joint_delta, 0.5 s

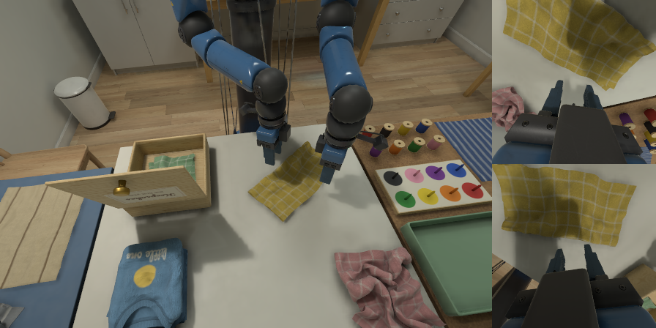R joints -31 2 92 0 -87 -26, 422 -13 77, 11 7 -99, 83 -56 6, 40. L joints -14 10 83 -3 -89 -110, 505 124 77, 7 3 -100, -83 56 -5, 42. Torso joints 789. Base. Camera 824 -124 609, -58 4 -81, 12 99 -4

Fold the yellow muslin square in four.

R470542414503502671503 L488565370536522370499 B500500500
